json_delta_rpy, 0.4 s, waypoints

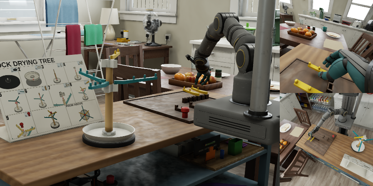R 579 -387 88, 53 -8 -85, -16 -99 0, 25, tips 12 20 105, 18 58 106, 3 58 105. Base. Camera -714 1361 495, 68 -70 -21, -71 -70 2

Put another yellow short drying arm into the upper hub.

{"arm": {"position": {"x": 5.6, "y": -19.9, "z": -17.5}, "rotation": {"roll": -0.5, "pitch": -0.8, "yaw": 4.4}, "thumb": {"thumb_x": 0.2, "thumb_y": -0.4, "thumb_z": 0.0}, "middle": {"middle_x": 0.0, "middle_y": 0.3, "middle_z": 0.0}}}
